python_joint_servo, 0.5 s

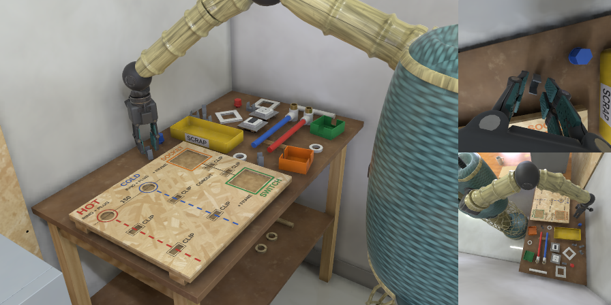R joints 116 -4 11 66 -11 -51 46, 933 -92 50, -1 -1 -100, -52 -86 1, 34. Torso joints 614. Base. Camera 11 809 739, 48 -72 -50, -84 -54 -3
arm.servo_j([2.026, -0.062, 0.185, 1.155, -0.187, -0.890, 0.800])
arm.gripper.move(0.034)
torso.move(0.614)
base.move(0.000, 0.000, 0.000)

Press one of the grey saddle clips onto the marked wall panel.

arm.servo_j([2.002, -0.065, 0.177, 1.155, -0.187, -0.857, 0.803])
base.move(0.000, 0.000, -0.001)
